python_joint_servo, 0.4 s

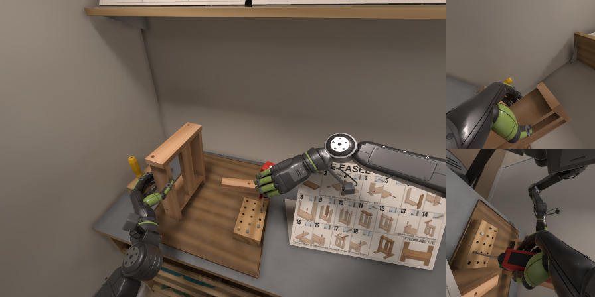R joints 82 77 -90 110 131 -51 -120, 438 -237 204, 58 31 -76, -49 87 -2, 36, tips 11 20 124, 22 70 125, 3 72 125, -15 71 122, -27 69 109. L joints 11 22 -42 119 130 54 -25, 517 81 226, 80 -59 1, -59 -80 -1, 53, tips 15 -12 124, 22 -80 125, 4 -81 125, -12 -81 122, -27 -76 109. Torso joints 455. Base. Head -13 38. Camera 107 -21 637, 77 -17 -61, -22 -98 0
right.servo_j([1.438, 1.339, -1.578, 1.917, 2.284, -0.887, -2.086])
right.gripper.move(0.036)
right.move_thumb(0.011, 0.020, 0.124)
right.move_index(0.022, 0.070, 0.125)
right.move_middle(0.003, 0.072, 0.125)
right.move_ring(-0.015, 0.071, 0.122)
right.move_little(-0.027, 0.069, 0.109)
left.servo_j([0.199, 0.387, -0.738, 2.078, 2.278, 0.943, -0.441])
left.gripper.move(0.053)
left.move_thumb(0.015, -0.012, 0.124)
left.move_index(0.022, -0.080, 0.125)
left.move_middle(0.004, -0.081, 0.125)
left.move_ring(-0.012, -0.081, 0.122)
left.move_little(-0.027, -0.076, 0.109)
torso.move(0.455)
base.move(0.000, 0.000, 0.000)
head.move(-0.222, 0.659)

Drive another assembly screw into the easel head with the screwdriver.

right.servo_j([1.439, 1.341, -1.578, 1.918, 2.284, -0.888, -2.085])
right.gripper.move(0.021)
right.move_thumb(0.016, 0.061, 0.109)
right.move_index(0.021, 0.049, 0.118)
right.move_middle(0.003, 0.060, 0.122)
right.move_ring(-0.014, 0.065, 0.120)
right.move_little(-0.029, 0.068, 0.109)
left.servo_j([0.199, 0.386, -0.738, 2.077, 2.273, 0.943, -0.440])
left.gripper.move(0.039)
left.move_thumb(0.018, -0.065, 0.105)
left.move_index(0.021, -0.049, 0.117)
left.move_middle(0.004, -0.063, 0.121)
left.move_ring(-0.012, -0.073, 0.121)
